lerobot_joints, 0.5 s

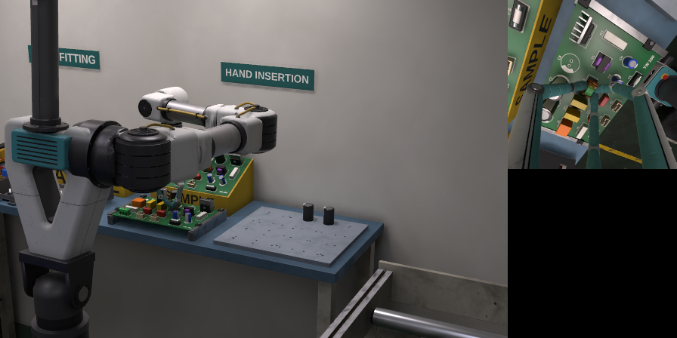R joints 92 12 -89 93 88 -91 -98, 582 81 859, -2 0 -100, -100 2 2, 7, tips 0 -16 197, 4 6 197, -3 6 197. Torso joints 282. Base. Camera -1133 -1052 1604, 85 43 -30, 46 -89 0
{"j1.pos": 92.4, "j2.pos": 12.1, "j3.pos": -88.8, "j4.pos": 93.0, "j5.pos": 88.2, "j6.pos": -91.3, "j7.pos": -98.3, "grip.pos": 4, "thumb_x.pos": 0.0, "thumb_y.pos": -15.8, "thumb_z.pos": 197.3, "index_x.pos": 4.1, "index_y.pos": 6.0, "index_z.pos": 196.5, "middle_x.pos": -3.0, "middle_y.pos": 6.1, "middle_z.pos": 197.3, "t1.pos": 282.0, "forward.pos": 0.0, "left.pos": 0.0, "turn_left.pos": 0.0}

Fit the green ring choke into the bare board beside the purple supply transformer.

{"j1.pos": 91.9, "j2.pos": 12.2, "j3.pos": -89.1, "j4.pos": 92.8, "j5.pos": 87.6, "j6.pos": -90.8, "j7.pos": -98.8, "grip.pos": 16, "thumb_x.pos": 0.0, "thumb_y.pos": 10.3, "thumb_z.pos": 187.6, "index_x.pos": -20.7, "index_y.pos": -11.4, "index_z.pos": 182.3, "middle_x.pos": 22.9, "middle_y.pos": -13.2, "middle_z.pos": 182.0, "t1.pos": 282.0, "forward.pos": -0.1, "left.pos": 0.0, "turn_left.pos": 0.0}
